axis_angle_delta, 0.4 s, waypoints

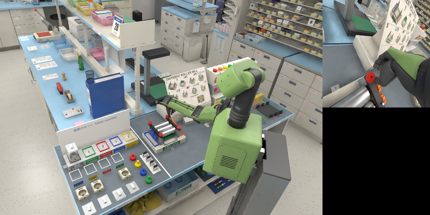R 465 -640 139, 0 0 -100, -2 -100 0, 27, tips 6 30 122, 24 72 125, 6 73 125, -10 40 66. Base. Camera 115 714 1209, 24 -78 -58, -94 -33 5

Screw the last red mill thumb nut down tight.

position: 1.0 1.9 0.0; rotation: -0.04 0.39 0.92 10.8; gripper: 4.1; thumb: 0.9 -1.3 0.2; index: 0.0 0.0 0.0; middle: 0.0 0.0 0.0; ring: 0.0 0.1 0.0
base: 0.0 0.0 0.2
